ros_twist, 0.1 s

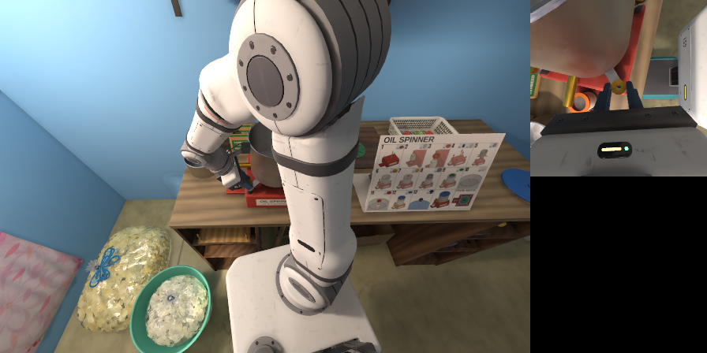R 374 100 161, 3 -48 -88, -100 -6 0, 27. Base. Camera -4 132 689, 59 -15 -80, -24 -97 0

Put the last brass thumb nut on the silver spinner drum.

twist: {linear: {x: 0.001, y: 0.003, z: -0.037}, angular: {x: 0.00, y: 0.00, z: 0.00}}
gripper: {position: 0.020}
cmd_vel: {linear: {x: 0.000, y: 0.000}, angular: {z: 0.00}}
